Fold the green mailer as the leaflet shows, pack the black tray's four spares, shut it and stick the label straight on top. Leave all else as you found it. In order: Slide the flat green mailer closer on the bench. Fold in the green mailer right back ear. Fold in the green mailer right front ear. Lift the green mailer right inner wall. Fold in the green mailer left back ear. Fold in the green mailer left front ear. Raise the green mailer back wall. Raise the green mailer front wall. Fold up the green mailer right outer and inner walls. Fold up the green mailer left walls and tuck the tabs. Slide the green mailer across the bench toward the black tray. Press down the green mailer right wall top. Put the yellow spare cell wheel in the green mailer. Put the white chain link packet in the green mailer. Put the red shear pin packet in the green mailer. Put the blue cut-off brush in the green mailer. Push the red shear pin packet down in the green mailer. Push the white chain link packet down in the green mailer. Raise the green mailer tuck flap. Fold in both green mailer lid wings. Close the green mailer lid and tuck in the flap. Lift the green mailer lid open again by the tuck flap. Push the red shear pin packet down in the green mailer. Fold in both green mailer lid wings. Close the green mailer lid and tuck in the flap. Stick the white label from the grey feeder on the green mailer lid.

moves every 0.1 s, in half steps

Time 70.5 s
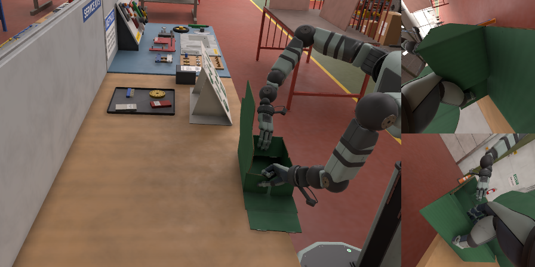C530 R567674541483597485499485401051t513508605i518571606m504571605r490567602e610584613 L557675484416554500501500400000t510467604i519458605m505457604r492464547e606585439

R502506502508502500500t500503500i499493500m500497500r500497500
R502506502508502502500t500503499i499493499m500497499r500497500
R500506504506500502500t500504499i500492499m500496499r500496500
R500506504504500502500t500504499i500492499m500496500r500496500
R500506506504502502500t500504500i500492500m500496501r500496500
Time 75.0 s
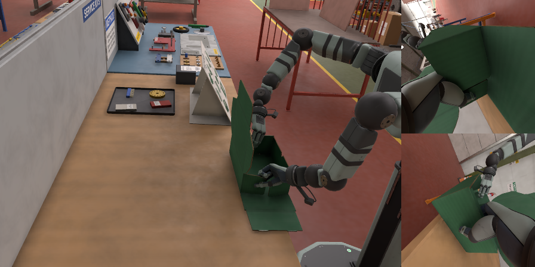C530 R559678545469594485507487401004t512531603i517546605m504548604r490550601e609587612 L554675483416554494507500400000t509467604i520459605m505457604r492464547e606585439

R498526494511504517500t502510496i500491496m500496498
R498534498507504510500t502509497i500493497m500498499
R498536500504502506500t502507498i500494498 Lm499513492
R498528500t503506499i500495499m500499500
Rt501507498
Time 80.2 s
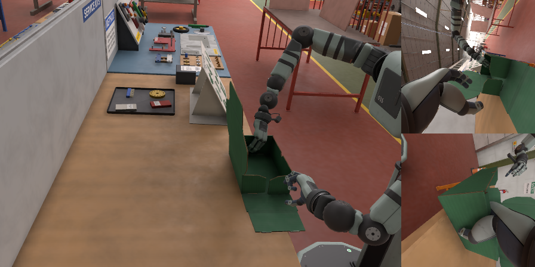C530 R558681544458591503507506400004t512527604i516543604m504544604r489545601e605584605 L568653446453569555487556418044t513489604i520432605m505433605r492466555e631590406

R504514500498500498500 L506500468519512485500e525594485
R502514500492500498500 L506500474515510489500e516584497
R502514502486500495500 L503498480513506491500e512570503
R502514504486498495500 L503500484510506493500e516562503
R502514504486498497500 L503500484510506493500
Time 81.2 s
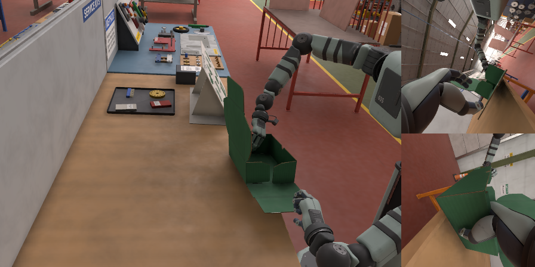C530 R558681545461589476507477403004t511527604i516543604m504545604r489546601e609593613 L571658433476559577490577437044t513489604i520432605m505433605r492466555e638625408

R502512506474500496500 L500540492
L500518498500500500500
Rt504520493m500497498
R502512498498498500500
hold
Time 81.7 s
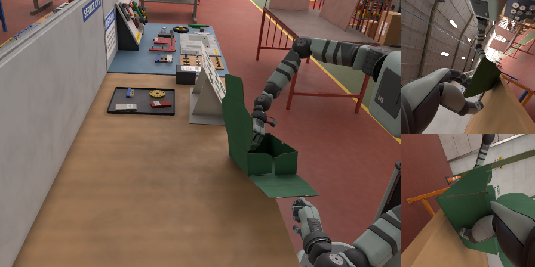C530 R558681545462587469507469405004t511528604i516544604m504545604r489547602e611597616 L571662432477559577490578438044t513489604i520432605m505433605r492466555e636628412

R502512500498500500500 L500500502
L500500502
Lt500500501i500499501
Lt500505501i499494502m500496501r500501504
Lt500512501i499486501m500489501r499499521
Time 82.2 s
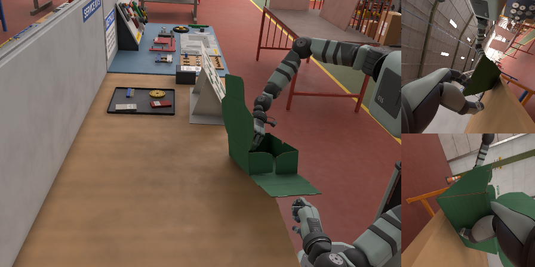C530 R558681545462587469507469405004t511528604i516544604m504546604r489547602e611597616 L571662432477559577490578438050t513492605i520428606m505431606r492467558e636628412

Lt500518499i498485499m499482500r498477542
Lt500516498i498486498m498482499r498454542
Lr499447523
Lr500468505
Lr500483498
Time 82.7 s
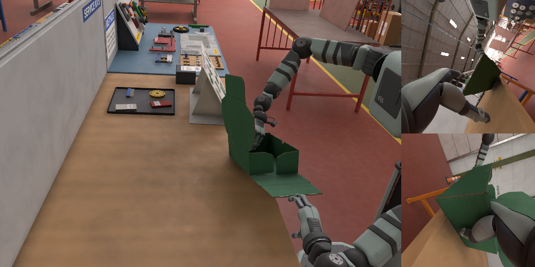C530 R558681545462587468507469405004t511528604i516544604m504546604r489547602e611598616 L571662432477559577490578438081t513510603i518411604m503411605r490416603e636628412

hold
hold
hold
hold
Rt504519493i500489495r501496498
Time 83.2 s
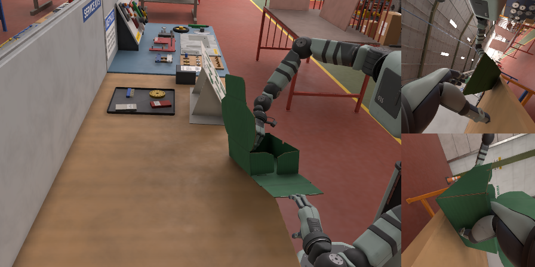C530 R558681545462587468507469405004t511528604i516544604m504546604r489548602e611598616 L571662432477559577490578438081t513510603i518411604m503411605r490410602e636628412

hold
hold
hold
hold
hold
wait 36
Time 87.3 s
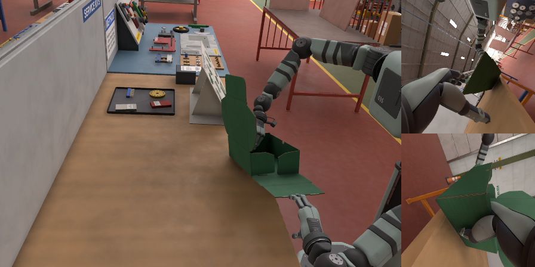C530 R558681545462587468507469405004t511528604i515544604m504546604r490548602e611598616 L571662432477559577490578438081t513510603i518411604m503411605r490410602e636628412

L513516509t500494501i500504501m500502500r500501500
Rt505528487i501483491m500493497r500495498 L525532520t500492501i500507501m500506500r500505500
Rt506533483i501480489m500491496 L530526532500496500500i500507501
Rt507534481i500478488m501489495r501494498 L531510544498490498500m500506500r500505500
R504512502502500500500 L531498548498490498500t500495501m500502501r500504500
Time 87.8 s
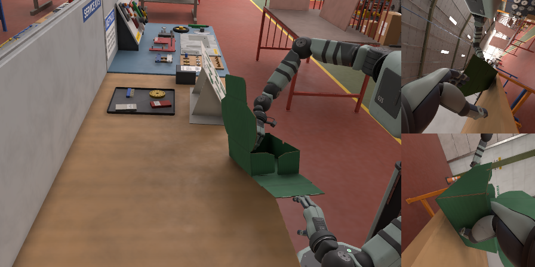C530 R558681545462587468507469405003t511529603i517543604m505546604r489548602e611598616 L578667439474560576494577437071t513502604i518419606m503418605r490416602e643628407

R504512502504500500500i498479489r501494497e500508500 L527494546500490498500t499500500m500502500
R504512498510500503500 L518490539500492498500t500501500m500501500e502444474
R506512496520500503500 L508482531496496498500
R506512496526500504500 L502478528494498496500m500501500
R506512496524502503500 L496478530494498496500
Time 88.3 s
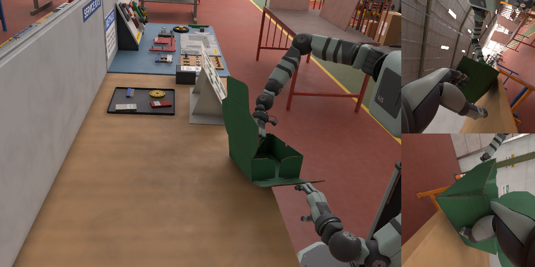C530 R558681544459589479508481402003t511529603i518543605m506545604r490547601e609593614 L581663448471562573498576435071t513502604i518419606m503419605r490418602e643613401

R506512498522502503500 L492480538494498496500
R506514498526500502500 L487480549494500496500
R506514498526500502500 L482480559494500494500m500498500
R506514502520502503500 L476476565494500494500
R506514504514502501500 L474474571496500494500m500497500
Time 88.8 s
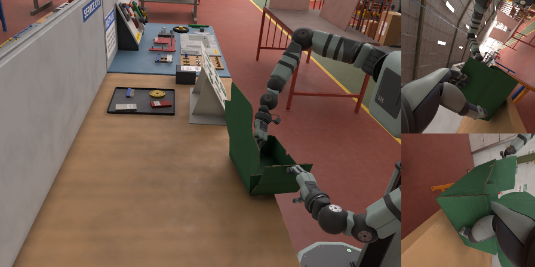C530 R558681543455589498508502400003t512528604i518543605m506545604r490547601e606586608 L576657463474567569503572431070t513502604i518420606m503420605r490418602e637600402

R506514506510500499500 L474476573498500494500
R506514506506500498500 L476482571500500494500m500499500
L480492567502500494500m500501500
L484506563504500496500m500501500
L486518561504500498500i500498499
